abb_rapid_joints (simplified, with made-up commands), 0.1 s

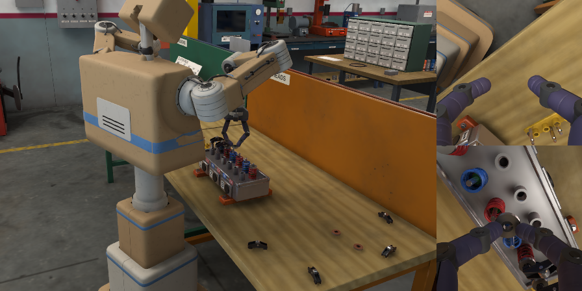R joints 111 5 -106 102 -72 17 57, 344 -85 188, -1 0 -100, -63 77 0, 12, tips 0 -15 145, 0 14 145. L joints 129 58 -125 134 -76 14 17, 285 353 201, 0 0 -100, 81 59 0, 37, tips 0 27 146, 0 -26 146. Torso joints 595. Base. Camera -730 -1066 750, 66 66 -37, 71 -70 3
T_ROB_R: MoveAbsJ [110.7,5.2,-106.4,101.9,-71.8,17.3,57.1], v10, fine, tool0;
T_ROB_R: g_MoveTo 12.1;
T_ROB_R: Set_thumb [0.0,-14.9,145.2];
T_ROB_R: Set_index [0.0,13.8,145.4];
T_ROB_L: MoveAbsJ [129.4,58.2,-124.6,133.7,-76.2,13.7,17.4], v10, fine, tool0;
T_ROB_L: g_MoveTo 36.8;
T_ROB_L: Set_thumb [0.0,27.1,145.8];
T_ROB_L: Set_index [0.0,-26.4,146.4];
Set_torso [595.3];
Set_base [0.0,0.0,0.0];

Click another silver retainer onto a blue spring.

T_ROB_R: MoveAbsJ [109.1,-1.1,-108.7,89.8,-70.8,19.0,50.6], v500, fine, tool0;
T_ROB_R: g_MoveTo 0.0;
T_ROB_R: Set_thumb [0.0,-4.0,140.3];
T_ROB_R: Set_index [0.0,-1.3,138.4];
T_ROB_L: MoveAbsJ [129.4,58.1,-124.6,133.7,-76.2,13.8,17.4], v10, fine, tool0;
T_ROB_L: g_MoveTo 36.9;
T_ROB_L: Set_thumb [0.0,26.6,145.8];
T_ROB_L: Set_index [0.0,-26.0,146.4];
Set_base [0.1,0.1,0.0];
